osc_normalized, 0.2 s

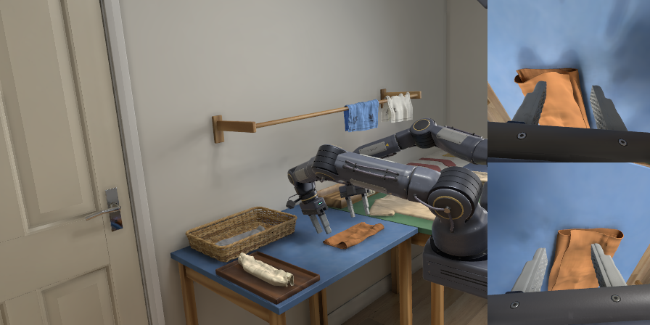R 577 -128 51, -32 14 -94, -92 -27 28, 52. L 576 103 52, -31 -15 -94, 92 -28 -26, 52. Base. Camera -386 1241 631, 76 -62 -20, -65 -76 -9

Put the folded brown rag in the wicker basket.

[-0.027, -0.002, 0.008, 0.038, -0.068, 0.167, 0.06, -0.027, -0.006, 0.012, -0.026, -0.068, -0.162, 0.06, 0.000, 0.000, 0.000]
